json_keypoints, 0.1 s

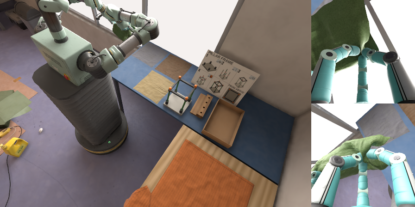R 521 -28 1153, 66 5 -75, -68 -38 -63, 5, tips 0 -3 144, 14 8 144, -10 6 143. L 537 121 1154, 66 -8 -74, 12 99 0, 6, tips 0 6 145, 14 -8 144, -9 -7 144. Base. Camera -296 -799 1875, 46 26 -85, 59 -81 7
{"right": {"points": [441.3, -33.7, 1242.4, 529.3, -23.1, 1160.5, 512.6, -32.3, 1145.1], "thumb": [0.0, -2.8, 143.8], "index": [14.1, 8.4, 143.7], "middle": [-10.3, 5.6, 143.5]}, "left": {"points": [457.7, 130.4, 1243.5, 538.8, 133.8, 1154.2, 535.7, 107.8, 1154.1], "thumb": [0.0, 6.1, 145.1], "index": [13.8, -7.9, 143.6], "middle": [-9.1, -6.6, 144.3]}, "base": [0.0, 0.0, 0.000]}

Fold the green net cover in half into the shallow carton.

{"right": {"points": [445.2, -16.9, 1252.2, 536.2, -7.1, 1173.8, 523.2, -14.2, 1160.4], "thumb": [0.0, -0.9, 142.8], "index": [12.0, 7.0, 142.8], "middle": [-8.3, 4.4, 142.5]}, "left": {"points": [464.5, 148.6, 1253.2, 550.1, 147.5, 1168.5, 547.4, 127.6, 1168.4], "thumb": [0.0, 2.3, 143.1], "index": [13.0, -7.5, 143.3], "middle": [-5.7, -3.2, 142.1]}, "base": [0.0, -0.1, 0.000]}
